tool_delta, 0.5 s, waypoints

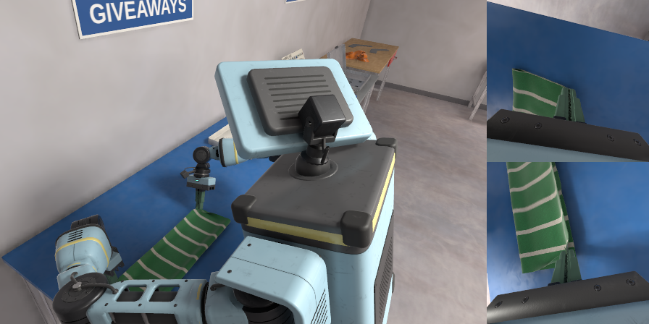R -111 861 946, -1 87 -48, -84 26 48, 2. L -325 860 574, 23 96 -13, -86 26 44, 2. Base. Camera 1694, 4 56 83, 100 -8 0

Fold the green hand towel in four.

R494499496500500500519 L502501496500500500525
